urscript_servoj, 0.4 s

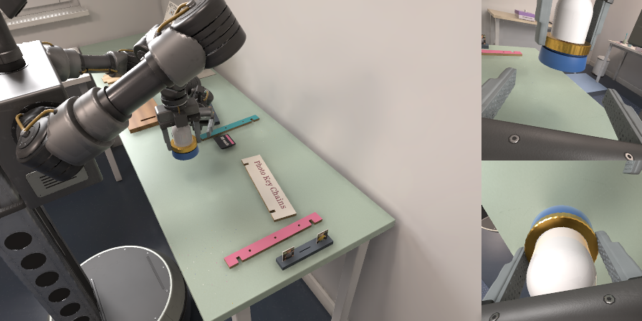R joints 122 21 -107 136 -65 17 -55, 370 -144 149, 0 0 -100, 98 -19 0, 74. L joints 69 21 -91 85 -21 57 -126, 427 -64 112, -58 -81 0, -81 58 0, 100. Torso joints 626. Camera 116 -918 710, 38 68 -63, 84 -53 -6
servoj([2.1249, 0.3707, -1.8626, 2.3793, -1.1395, 0.2976, -0.9525]) # right
rq_move(82) # right
servoj([1.2099, 0.3639, -1.5924, 1.4888, -0.3704, 0.9987, -2.2058]) # left
rq_move(23) # left
set_torso([0.626])

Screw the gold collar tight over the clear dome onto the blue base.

servoj([2.1150, 0.3750, -1.8481, 2.3754, -1.1549, 0.3034, -1.8513]) # right
rq_move(100) # right
servoj([1.1755, 0.3021, -1.5771, 1.5509, -0.3529, 0.8712, -2.1812]) # left
